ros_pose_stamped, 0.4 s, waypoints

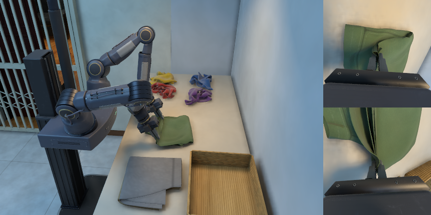R 421 -2 45, 49 0 -87, 87 0 49, 5. L 421 195 47, 50 0 -87, 87 0 50, 6. Base. Camera 595 -1192 973, -10 85 -52, 99 11 -1
right_pose: {position: {x: 0.4212, y: -0.0022, z: 0.0454}, orientation: {x: 0.684, y: 0.684, z: 0.181, w: 0.178}}
right_gripper: {position: 0.0046}
left_pose: {position: {x: 0.4212, y: 0.1953, z: 0.0468}, orientation: {x: 0.685, y: 0.682, z: 0.183, w: 0.179}}
left_gripper: {position: 0.0062}
base: {forward: 0.0000, left: 0.0000, turn_left: 0.000}

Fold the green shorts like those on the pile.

right_pose: {position: {x: 0.4192, y: -0.0028, z: 0.0428}, orientation: {x: 0.683, y: 0.684, z: 0.183, w: 0.180}}
right_gripper: {position: 0.0000}
left_pose: {position: {x: 0.4206, y: 0.1958, z: 0.0441}, orientation: {x: 0.683, y: 0.683, z: 0.185, w: 0.180}}
left_gripper: {position: 0.0052}
base: {forward: 0.0000, left: 0.0002, turn_left: 0.000}
